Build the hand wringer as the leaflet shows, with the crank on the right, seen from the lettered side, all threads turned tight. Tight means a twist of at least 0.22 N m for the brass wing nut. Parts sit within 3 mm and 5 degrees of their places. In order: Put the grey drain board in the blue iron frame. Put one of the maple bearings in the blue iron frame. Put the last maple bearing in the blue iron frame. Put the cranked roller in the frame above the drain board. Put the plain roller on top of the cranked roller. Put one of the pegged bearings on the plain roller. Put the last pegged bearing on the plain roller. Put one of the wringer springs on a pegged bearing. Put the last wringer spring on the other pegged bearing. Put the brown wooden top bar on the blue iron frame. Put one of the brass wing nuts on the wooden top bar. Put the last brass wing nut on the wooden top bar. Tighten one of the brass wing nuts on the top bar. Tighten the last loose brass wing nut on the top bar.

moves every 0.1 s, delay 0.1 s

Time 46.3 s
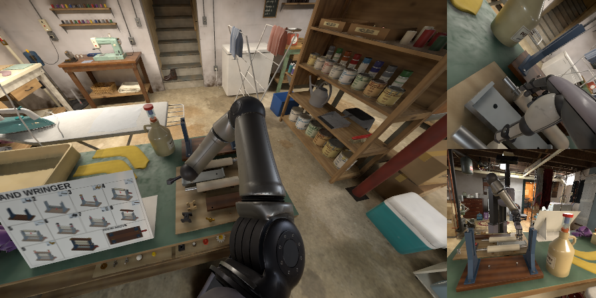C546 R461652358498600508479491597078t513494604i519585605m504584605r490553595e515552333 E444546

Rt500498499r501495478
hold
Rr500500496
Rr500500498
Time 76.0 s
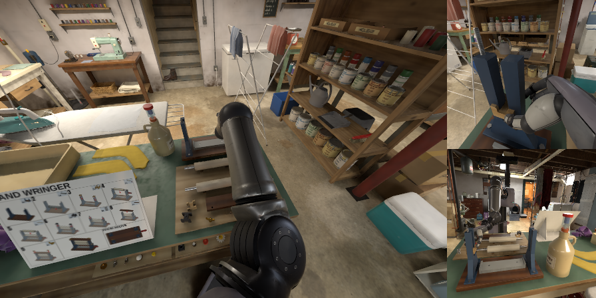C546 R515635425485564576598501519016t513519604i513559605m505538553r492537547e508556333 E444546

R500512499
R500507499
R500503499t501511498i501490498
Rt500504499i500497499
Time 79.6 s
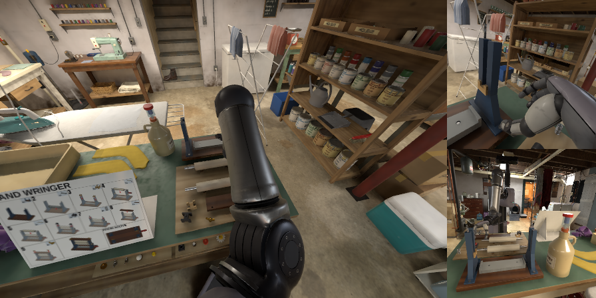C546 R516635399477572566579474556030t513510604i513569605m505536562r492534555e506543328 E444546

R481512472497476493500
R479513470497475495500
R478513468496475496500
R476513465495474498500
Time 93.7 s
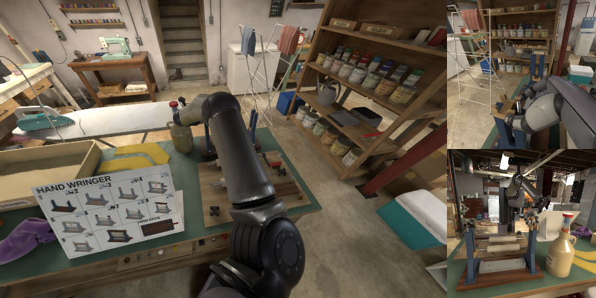C546 R476610417487563577598500517016t513519604i512558605m505538553r492536547e499547328 E444546

hold
hold
R500506499
R500514499
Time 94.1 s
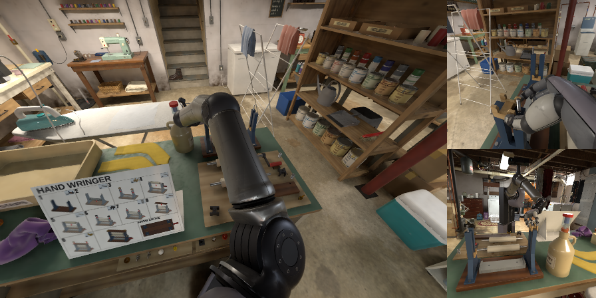C546 R476610417487563577598500517016t513519604i512559605m505538553r492536547e499547328 E444546

R500527499
R500537499
R500544498
R500547498501500500500
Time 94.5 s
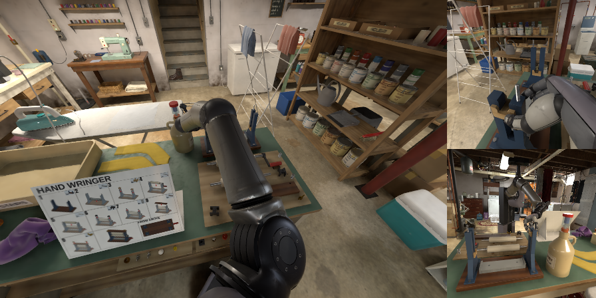C546 R476619417487563577598500517016t513519604i512559605m505538553r492536547e497551329 E444546

R500545498
R500540498
R500531498
R500523498
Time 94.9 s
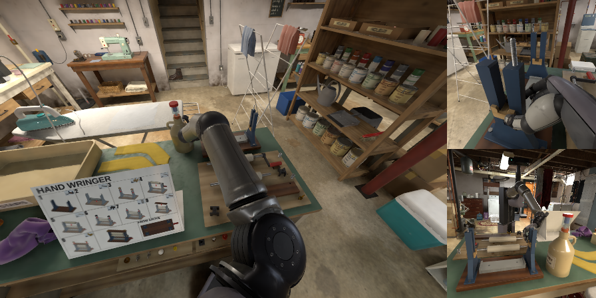C546 R476633417487562577599499517016t513519604i512559605m505538553r492536547e493561330 E444546

R500516498
R500512498
R500507499
R500503499t501511498i502490498
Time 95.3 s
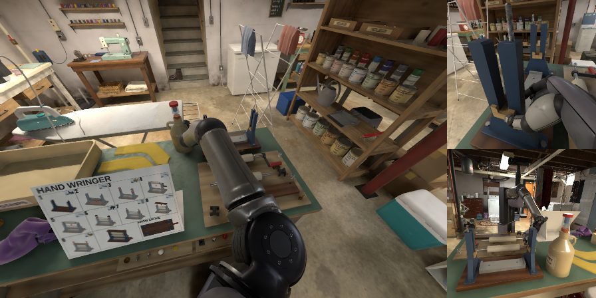C546 R476639417487562577599499517016t513519604i512559605m505538553r492536547e491566331 E444546

Rt500504499i501496499
Rt500499500i500501500
Rt500498500i500502500
Rt500496500i500503500
Rt500496500i500504500
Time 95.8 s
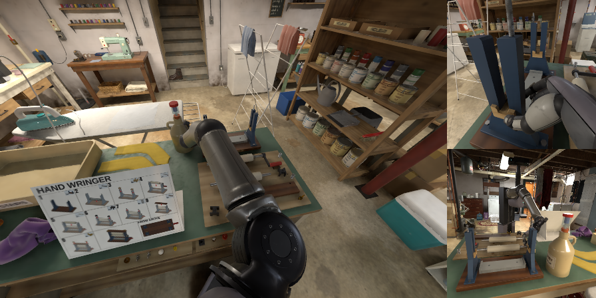C546 R476640417487562577598500517019t513518604i512561605m505538553r492536547e491567331 E444546

Rt500493500i500506500m500499504r500499504
Rt500495500m500499506r500498505
Rm500499506r500498506
Rm500500505r500499505
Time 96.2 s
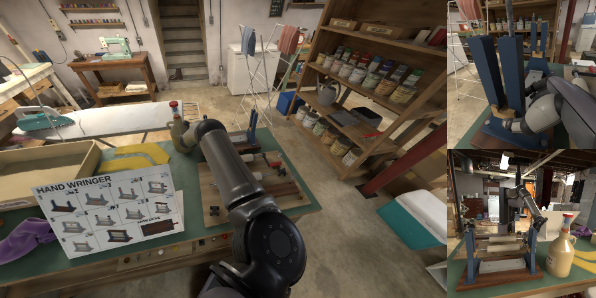C546 R476640417487562577598499517027t513512605i512566605m505537556r492535550e491567331 E444546

Rm500500504
Rr500500502
Rr500500501
Rm500500501
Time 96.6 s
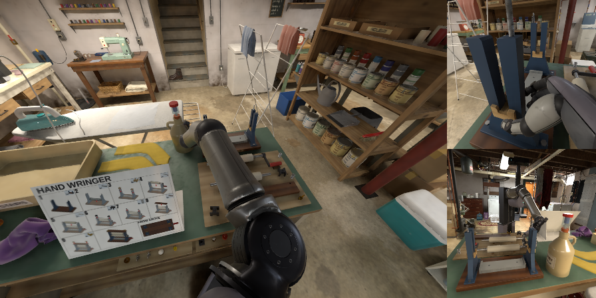C546 R476640417487562577599499517028t513511604i513567605m505536562r492534555e491567331 E444546

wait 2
R502495492
R504492486500499501500
R506487477
R507484471t500496500i500504500
R508481462500498499500t500493500i500508500
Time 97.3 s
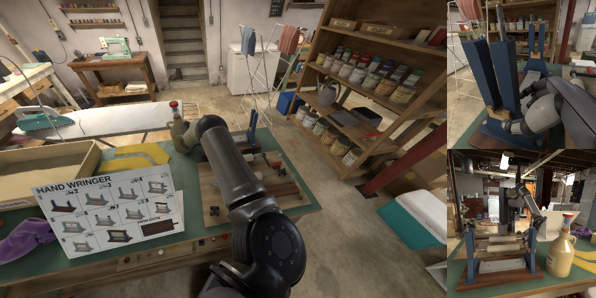C546 R477638414486562577598500518028t513511604i513567605m505536562r492534555e493563330 E444546

R509479457500496498500t500493500e509457489
R508482462499492496500
R506486471498488495500
R503491482497486494500
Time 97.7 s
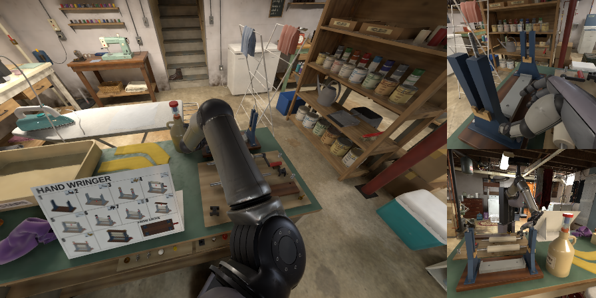C546 R480632402484563576598499522039t513504604i512575605m505536562r492534555e496550328 E444546

R501495489496486494500
R500497494497487494500
R499498495497488495500
R500499497497489495500
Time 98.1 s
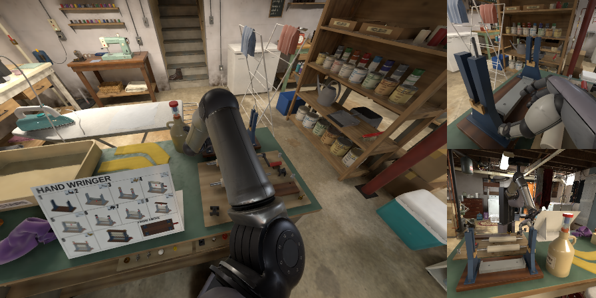C546 R480630398477566571593494536039t513504604i512575605m505536562r492534555e498544326 E444546

R500499498497489495500
R500500498496488494500
R500500498496487493500
R500501498495485492500
